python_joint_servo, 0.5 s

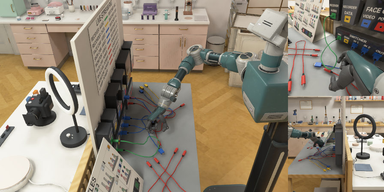R joints 69 57 -93 111 -118 29 -122, 506 -58 49, -14 50 -85, 96 26 -1, 31, tips 16 14 111, 16 76 109, 6 44 74, -10 40 66, -22 39 60. Torso joints 731. Base. Camera 576 896 972, 0 -81 -58, -100 3 -3
arm.servo_j([1.205, 0.993, -1.623, 1.929, -2.057, 0.502, -2.125])
arm.gripper.move(0.031)
arm.move_thumb(0.016, 0.014, 0.111)
arm.move_index(0.016, 0.076, 0.109)
arm.move_middle(0.006, 0.044, 0.074)
arm.move_ring(-0.010, 0.040, 0.066)
arm.move_little(-0.022, 0.039, 0.060)
torso.move(0.731)
base.move(0.000, 0.000, 0.000)

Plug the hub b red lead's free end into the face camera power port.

arm.servo_j([1.205, 0.993, -1.623, 1.930, -2.058, 0.503, -2.124])
arm.gripper.move(0.013)
arm.move_thumb(0.017, 0.025, 0.107)
arm.move_index(0.017, 0.068, 0.108)
arm.move_middle(0.006, 0.044, 0.075)
arm.move_little(-0.021, 0.039, 0.060)
